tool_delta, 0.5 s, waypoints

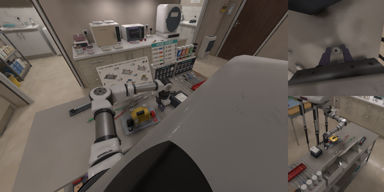R 130 576 466, 0 100 0, 43 0 -90, 36. Base. Camera 591, 0 69 72, 100 0 0

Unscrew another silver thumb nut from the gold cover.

R489503436500500552500 B500500500
